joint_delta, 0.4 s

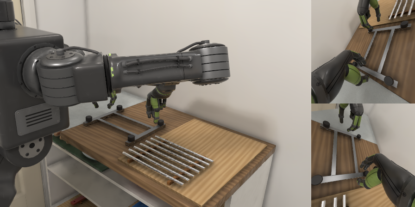R joints 97 38 -115 99 91 -33 2, 499 -81 64, -1 -1 -100, 53 85 -1, 35, tips 15 22 124, 24 71 125, 6 72 125, -10 40 66, -21 39 60. L joints 92 56 -109 120 60 -43 38, 445 148 63, -1 0 -100, -78 63 1, 35, tips 14 -22 124, 24 -72 125, 6 -72 125, -10 -40 66, -22 -39 59. Torso joints 404. Base. Camera -284 -731 524, 72 59 -37, 65 -76 4

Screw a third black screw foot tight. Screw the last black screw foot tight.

R402450637301744345028501t500500500i500500500m500500500l500500500 L416478555674265191966501t500500500i500499500m500500500r500500500l500501500 B500500500
